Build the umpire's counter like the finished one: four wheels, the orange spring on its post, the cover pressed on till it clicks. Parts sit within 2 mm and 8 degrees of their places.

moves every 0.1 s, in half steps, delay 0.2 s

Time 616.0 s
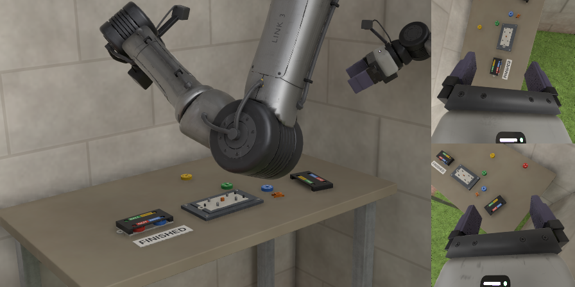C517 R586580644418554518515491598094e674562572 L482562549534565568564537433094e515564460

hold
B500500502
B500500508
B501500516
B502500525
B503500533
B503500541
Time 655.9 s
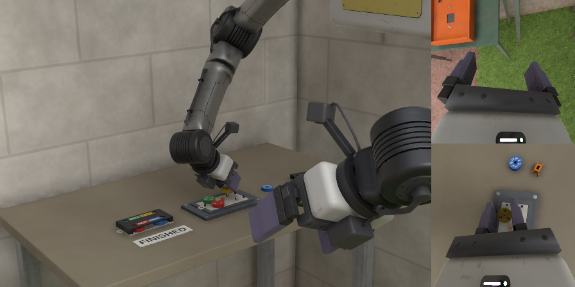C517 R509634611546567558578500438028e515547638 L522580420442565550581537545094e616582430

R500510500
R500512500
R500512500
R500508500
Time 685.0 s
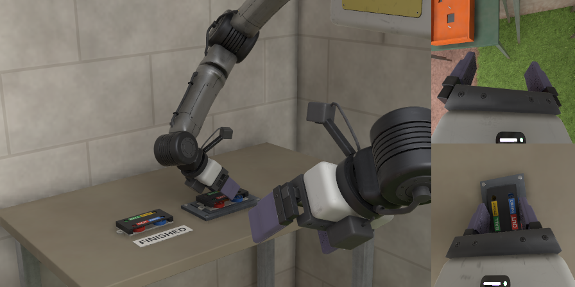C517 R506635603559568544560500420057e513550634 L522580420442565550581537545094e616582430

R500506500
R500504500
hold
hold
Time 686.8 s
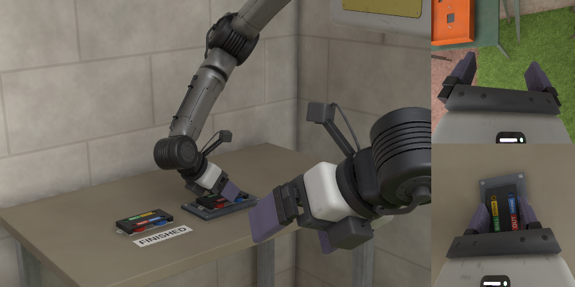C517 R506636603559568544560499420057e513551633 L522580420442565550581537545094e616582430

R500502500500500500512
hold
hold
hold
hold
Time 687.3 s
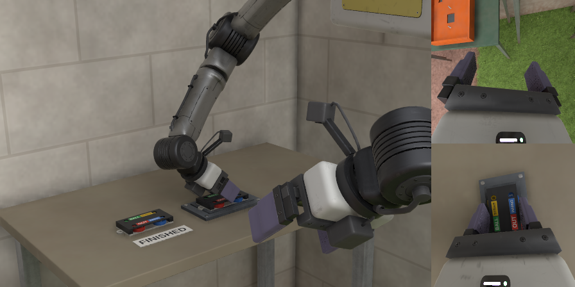C517 R506636603559568544560499420057e513551633 L522580420442565550581537545094e616582430

hold
R500492500
R500480500
R500476500
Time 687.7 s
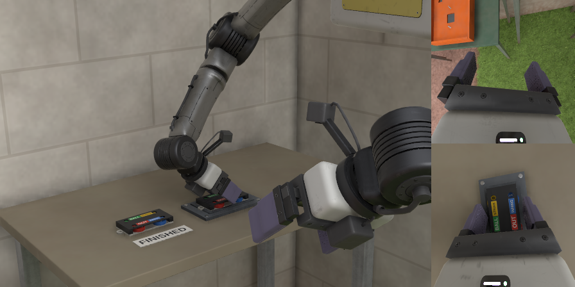C517 R506637603559568544560499420069e513551633 L522580420442565550581537545094e616582430

R502482501
hold
hold
hold
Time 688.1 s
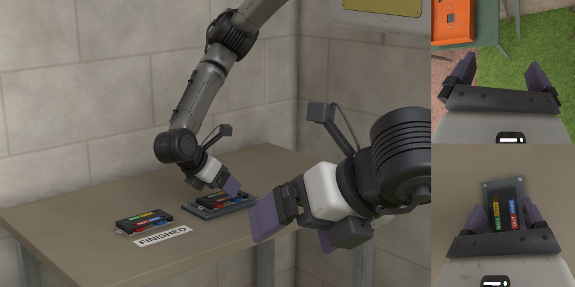C517 R507633603559568544560499420069e513549635 L522580420442565550581537545094e616582430

R498500499500500500463
hold
R500500500
hold
hold
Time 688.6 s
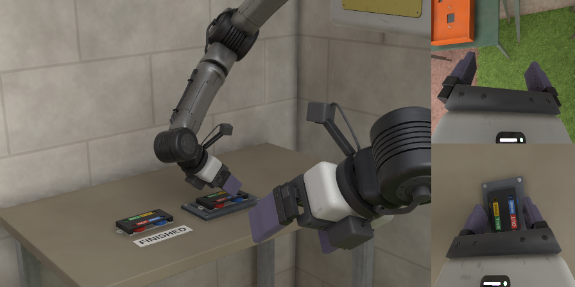C517 R507632602559568544560499420069e513548635 L522580420442565550581537545094e616582430

hold
hold
hold
R500504500
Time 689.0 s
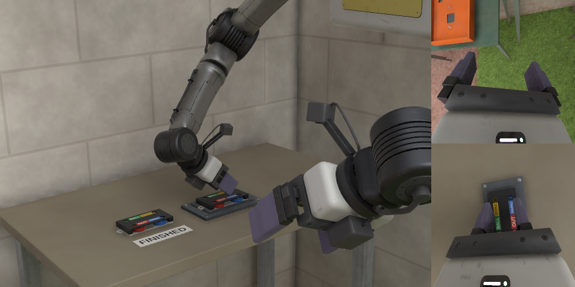C517 R507632603559568544560499420034e513548635 L522580420442565550581537545094e616582430

R500510500
R500516500
R500518500
R500520500
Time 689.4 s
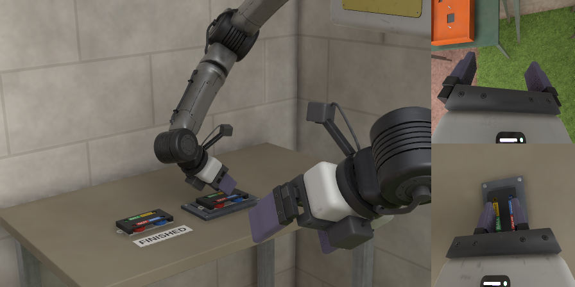C517 R507633603559568544560499420032e513549635 L522580420442565550581537545094e616582430

R500524500
R505530498
R511538497
R515540497
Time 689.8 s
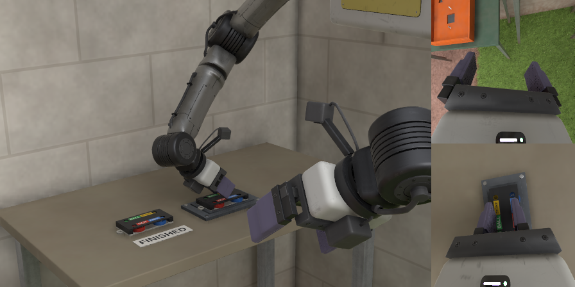C517 R505635603559568544560500420032e513550633 L521580421442565550581537545094e616582430

R507502495500500500500
R508504493
hold
hold
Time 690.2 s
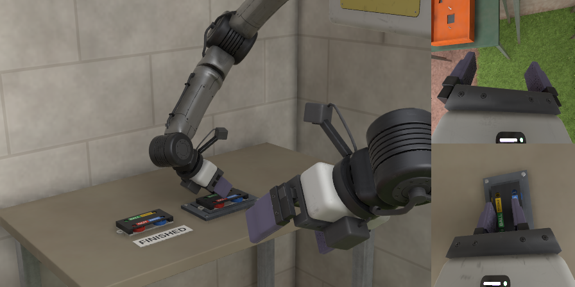C517 R504635603559567544560500420032e512551633 L521581421442565550581537545094e616582430

hold
R505504498
R503502499
R502500501
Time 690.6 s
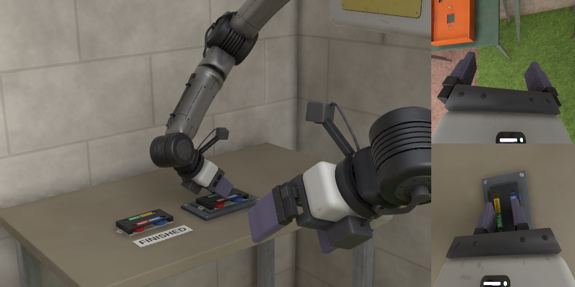C517 R505635602559567544560500420032e512551633 L522580420442565550581537545094e616582430

R500498500
R500496500
R500492500
R500490500500500500537
